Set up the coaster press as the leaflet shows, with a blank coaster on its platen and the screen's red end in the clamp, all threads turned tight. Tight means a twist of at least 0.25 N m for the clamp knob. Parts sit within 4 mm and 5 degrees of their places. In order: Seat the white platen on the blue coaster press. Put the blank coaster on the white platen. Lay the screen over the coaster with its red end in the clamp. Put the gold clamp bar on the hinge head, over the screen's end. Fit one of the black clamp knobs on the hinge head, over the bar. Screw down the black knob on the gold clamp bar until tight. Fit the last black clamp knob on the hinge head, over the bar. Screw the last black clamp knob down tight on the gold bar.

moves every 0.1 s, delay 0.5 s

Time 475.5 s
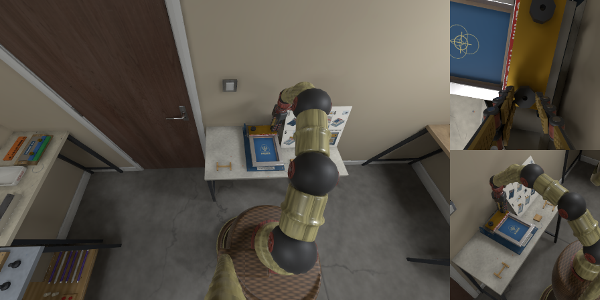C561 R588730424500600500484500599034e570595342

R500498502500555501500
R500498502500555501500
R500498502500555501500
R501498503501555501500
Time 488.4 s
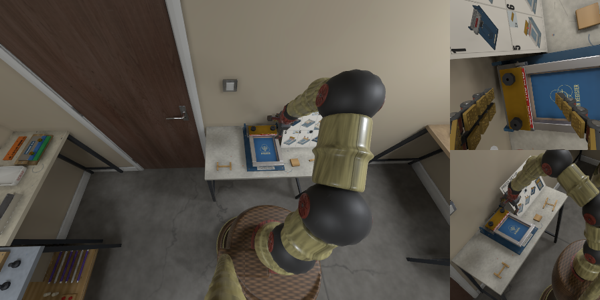C561 R583705401506594534493534406101e564559311

hold
hold
hold
hold
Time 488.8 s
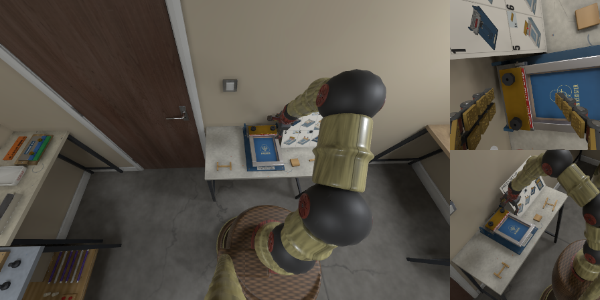C561 R583705401506594534493534406101e564559311

hold
hold
hold
hold
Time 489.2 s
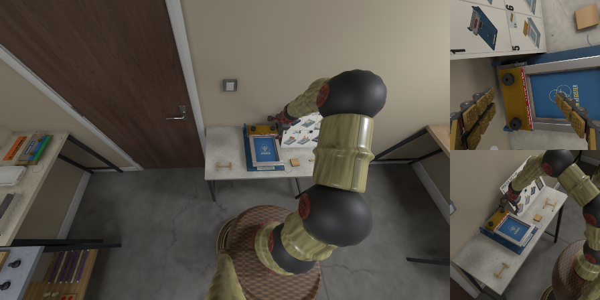C561 R583705400506594533493534406101e564559311

hold
hold
hold
hold
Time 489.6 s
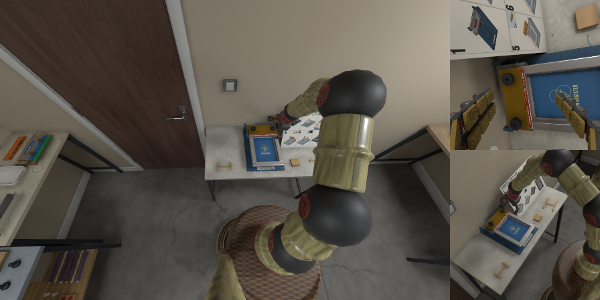C561 R583705400506594533493534406101e564559311

done
